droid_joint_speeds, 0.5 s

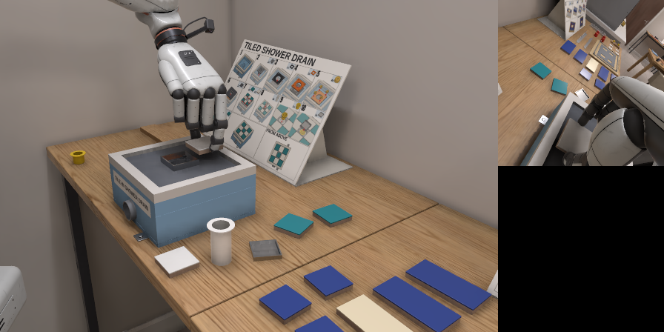R joints 34 21 89 -66 103 88, 431 -408 144, 1 -1 -100, -83 -55 0, 33, tips 21 28 177, 21 102 178, 9 63 90, -14 60 80, -31 59 72. Torso joints 458. Base. Camera -486 -464 492, 91 -4 -41, -3 -100 1

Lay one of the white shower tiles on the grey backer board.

[0.02, 0.03, 0.00, 0.03, -0.03, 0.00, 0.87, 0.000, 0.000, 0.000, 0.000, 0.000, 0.000, 0.000, 0.000, 0.000, 0.000, 0.000, 0.000, 0.000, 0.000, 0.000, 0.000, 0.000, 0.000, 0.000]
